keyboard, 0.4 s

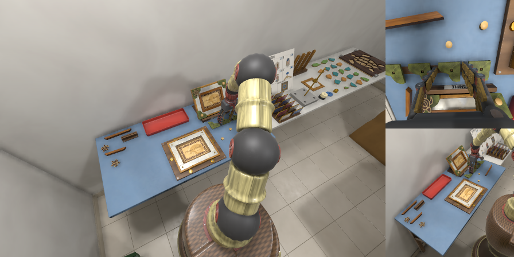R 221 869 692, 0 100 -1, -90 0 -44, 70. Base. Camera 899, 0 82 58, 100 0 0

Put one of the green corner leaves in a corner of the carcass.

> x40
